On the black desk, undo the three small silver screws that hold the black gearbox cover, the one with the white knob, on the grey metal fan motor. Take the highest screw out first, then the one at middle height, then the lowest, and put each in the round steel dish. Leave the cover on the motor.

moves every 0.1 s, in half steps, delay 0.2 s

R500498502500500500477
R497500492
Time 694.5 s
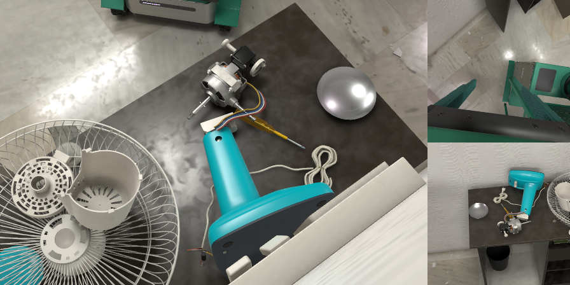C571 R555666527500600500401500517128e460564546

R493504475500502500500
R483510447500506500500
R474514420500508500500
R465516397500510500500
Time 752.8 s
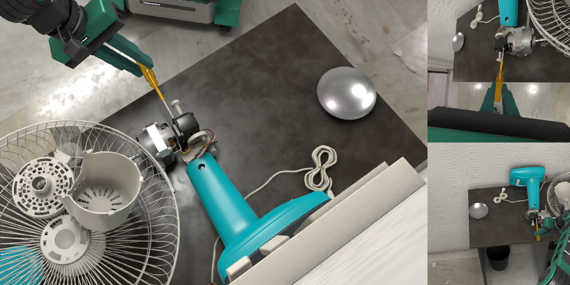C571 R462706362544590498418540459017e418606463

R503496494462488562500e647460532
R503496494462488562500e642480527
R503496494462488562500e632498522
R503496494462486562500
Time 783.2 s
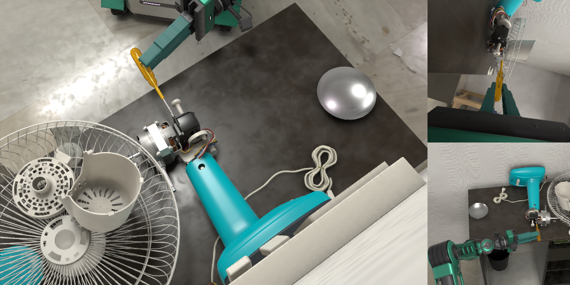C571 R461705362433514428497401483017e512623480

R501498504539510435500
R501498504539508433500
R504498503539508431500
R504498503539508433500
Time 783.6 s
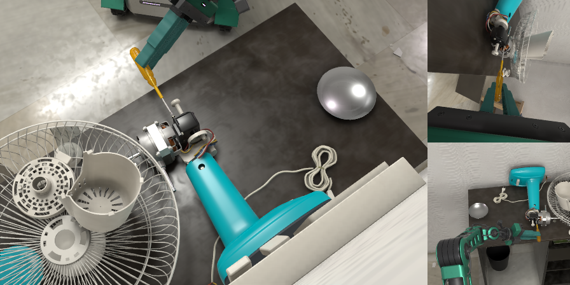C571 R461706363440551439462414465017e494604482

R500496502539510433500
R500498502539510433500
R501500504537508436500
R497498504534508440500
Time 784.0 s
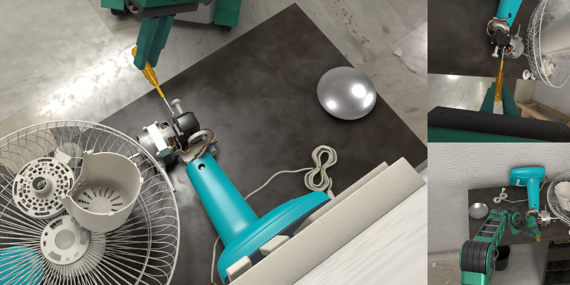C571 R461706363471588462426454451017e467591480

R499500504534508440500
R500502502534510440500
R498500502534510438500
R497500504537510434500
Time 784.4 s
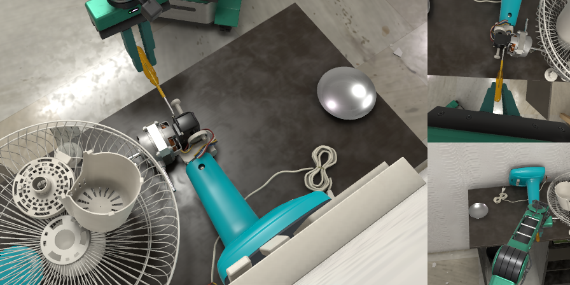C571 R462706363510599487414502450017e441595470

R497500504537510434500
R496500503537510436500
R497500504537510436500
R499500504537512436500
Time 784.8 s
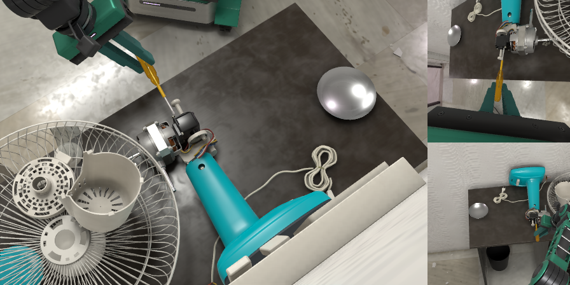C571 R463705363551585509422550462017e409617458

R497502504537512434500
R499502504539512431500
R501502506539510433500
R499504506534508442500
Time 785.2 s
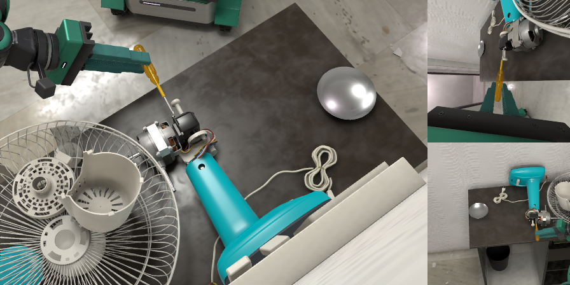C571 R462704363584550521452586485017e388652451

R499504506526506457500
R503502506515504476500
hold
hold
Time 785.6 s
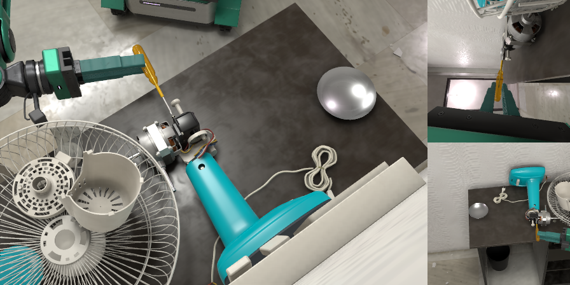C571 R462705363597506523491599511017e384685451

hold
R502498502
R500498500498500500500
R502498500
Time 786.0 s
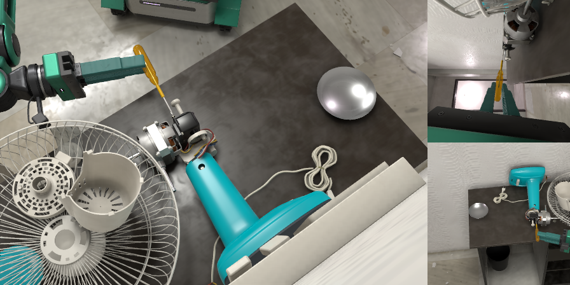C571 R462705363597504522493599512017e384686451

hold
R506498501
R504498499498500502500
R504498499492498511500
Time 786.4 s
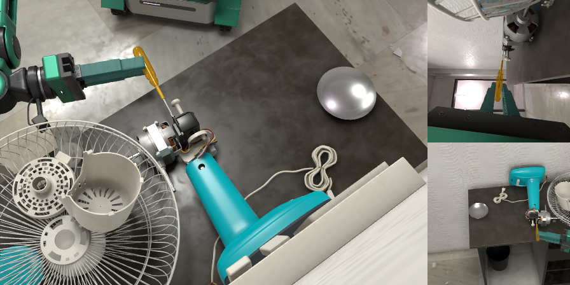C571 R462705363597504523493599511017e386686450

R504498499484498526500
R504498499474498543500
R504498497467496554500
R504498497464494560500
